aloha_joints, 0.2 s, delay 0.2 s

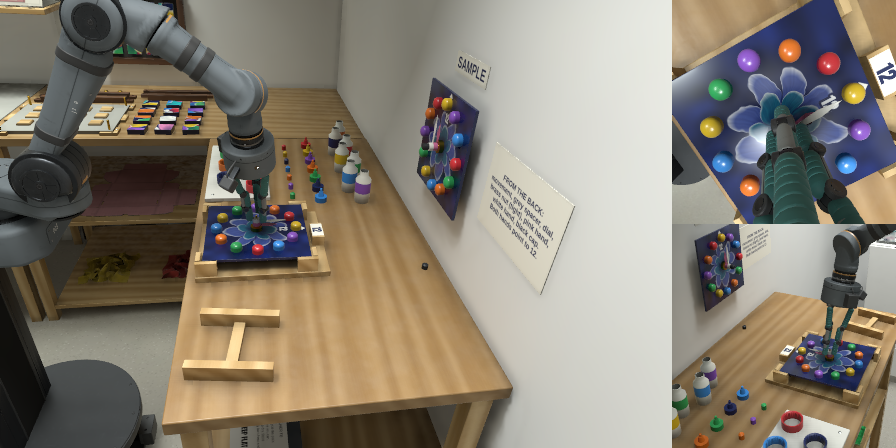R joints 26 -25 20 107 3 59 -134, 559 0 71, 7 25 -96, 96 24 13, 18. Torso joints 643. Camera 551 -884 591, 18 83 -52, 98 -17 6
[0.452, -0.433, 0.341, 1.874, 0.057, 1.037, -2.337, 0.14, 0.643]

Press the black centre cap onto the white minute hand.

[0.452, -0.433, 0.340, 1.869, 0.053, 1.045, -2.339, 0.22, 0.643]
